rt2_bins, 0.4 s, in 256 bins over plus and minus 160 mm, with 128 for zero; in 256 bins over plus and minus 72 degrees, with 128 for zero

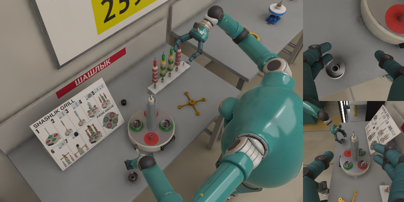R 441 -73 453, 22 85 -47, 97 -24 0, 74, tips 0 -46 146, 12 44 147, -12 46 146. L 437 351 99, 42 -30 -85, -57 -82 1, 79, tips 0 49 145, 12 -48 146, -12 -48 146. Base. Camera 91 804 1334, 31 -51 -80, -86 -51 0

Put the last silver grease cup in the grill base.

0 128 128 128 128 128 128 104 128 128 128 128 128 128 128 128 128 105 169 110 128 129 155 94 128 128 128 128 128 128 128 128 128 128 128 128
